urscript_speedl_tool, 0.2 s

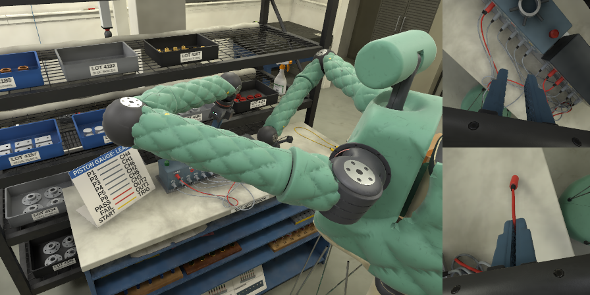R 304 888 1213, 42 89 19, 43 -1 -90, 3. L -6 647 1123, -23 97 11, 45 0 90, 23. Camera 957, 2 55 84, 100 -3 0

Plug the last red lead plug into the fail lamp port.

speedl(in_tool([-0.095, 0.008, 0.085, 0.24, -0.29, -0.47]), a=5) # right
rq_move(255) # right
speedl(in_tool([0.000, 0.000, 0.000, 0.00, 0.00, 0.00]), a=5) # left
rq_move(202) # left
